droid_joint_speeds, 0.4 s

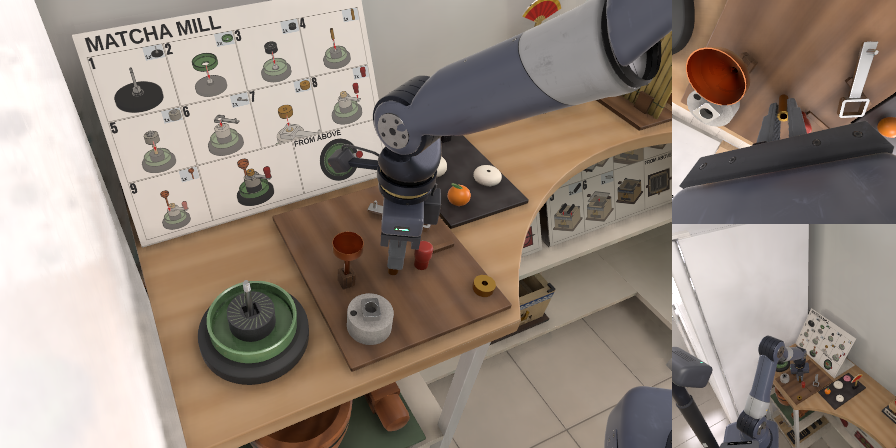R joints 34 40 90 0 50 -35, 430 -252 45, -1 0 -100, 2 -100 0, 13. Torso joints 516. Camera 453 244 596, 9 -70 -71, -99 -14 1

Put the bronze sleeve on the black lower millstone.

[-0.02, -0.22, -0.10, 0.00, 0.32, 0.02, 1.00, 0.000]
